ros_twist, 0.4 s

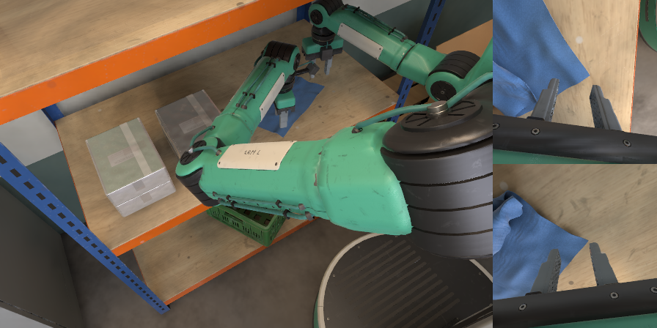R 691 -110 659, -1 -1 -100, -30 -95 1, 38. L 590 99 662, 1 -1 -100, -95 31 -1, 40. Camera 5 480 1412, 54 -23 -81, -49 -87 -7

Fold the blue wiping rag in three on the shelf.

right_twist: {linear: {x: -0.009, y: -0.006, z: -0.001}, angular: {x: 0.00, y: 0.02, z: -0.06}}
right_gripper: {position: 0.041}
left_twist: {linear: {x: -0.009, y: -0.004, z: 0.000}, angular: {x: 0.00, y: 0.00, z: -0.06}}
left_gripper: {position: 0.040}
